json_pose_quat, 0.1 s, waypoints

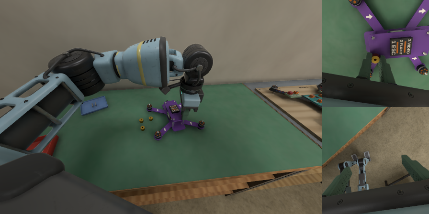R 366 -339 206, 0 0 -100, 0 -100 0, 110. L 517 33 77, -1 0 -100, 96 28 -1, 16. Base. Head 19 44. Camera 215 27 393, 68 24 -69, 33 -95 0
{"right": {"position": [0.366, -0.339, 0.206], "rotation": [0.000, 1.000, 0.000, 0.000], "gripper": 0.110}, "left": {"position": [0.517, 0.033, 0.077], "rotation": [0.001, -0.599, -0.800, 0.003], "gripper": 0.016}, "base": [0.000, 0.000, 0.000], "head": [0.332, 0.761]}

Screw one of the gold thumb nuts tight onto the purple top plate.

{"right": {"position": [0.365, -0.339, 0.206]}, "left": {"rotation": [0.000, -0.901, -0.435, 0.006], "gripper": 0.013}, "head": [0.320, 0.761]}
